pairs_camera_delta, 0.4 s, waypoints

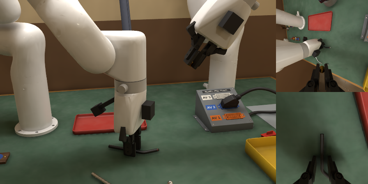R -15 132 711, 2 94 35, 36 -33 87, 28. L 134 -83 651, -54 80 26, 83 44 35, 11. Camera 1214, -2 -94 -35

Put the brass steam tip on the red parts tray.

R: position x=-11 y=-47 z=-17 rotation rx=+0.0 ry=+0.1 rz=-0.2 | L: position x=-40 y=+3 z=+22 rotation rx=-7.3 ry=+14.9 rz=+0.3 grip=-11
